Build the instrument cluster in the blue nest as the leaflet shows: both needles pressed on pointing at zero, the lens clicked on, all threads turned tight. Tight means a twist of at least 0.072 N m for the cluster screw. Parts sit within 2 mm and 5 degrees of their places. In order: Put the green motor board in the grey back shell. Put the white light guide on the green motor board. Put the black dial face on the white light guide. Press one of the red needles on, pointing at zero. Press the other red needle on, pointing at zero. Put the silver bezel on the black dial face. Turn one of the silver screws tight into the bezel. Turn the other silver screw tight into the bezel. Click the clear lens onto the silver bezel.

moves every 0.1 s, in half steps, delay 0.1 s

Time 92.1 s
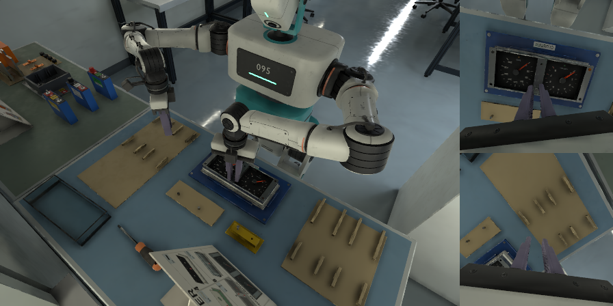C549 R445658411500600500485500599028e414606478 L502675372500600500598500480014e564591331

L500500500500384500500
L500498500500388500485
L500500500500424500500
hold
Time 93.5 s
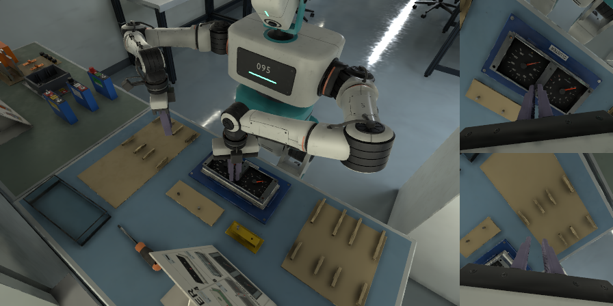C549 R445658411500600500485500599028e414606478 L503675372500600500599500488008e564591331

L497498499500616500500
L497498499500616500500e500504500
L496498500501616502500
L496498500501616502500
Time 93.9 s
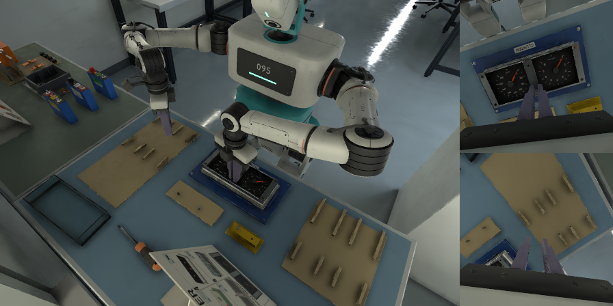C549 R445658411500600500485500599028e414606478 L503675372501600500562499421008e564592331

L496498500501618502500
L494498501500618500500
L495498503500616500500e497502499
L495498503501616502500
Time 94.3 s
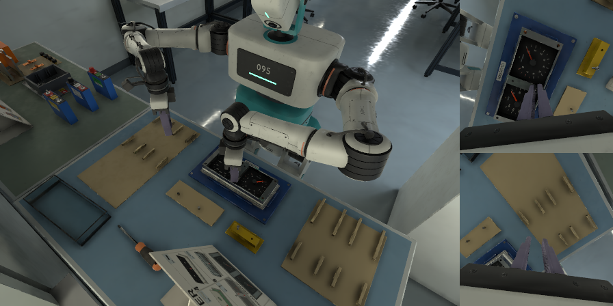C549 R445658411500600500485500599028e414606478 L503675371501600499466500406008e564595330

L495500503501616502500
L496500505503616501500
L496500505503618501500
L496498505503618501500e498502501
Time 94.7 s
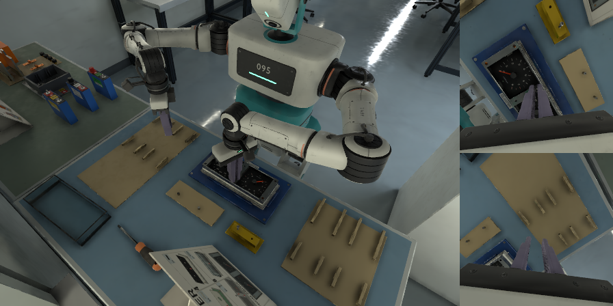C549 R445658411500600500485500599028e414606478 L503675371501600499410500457008e564597330

L497498507500616500500
L497498507500616500500
L499500505502616499500
L499500505502616499500
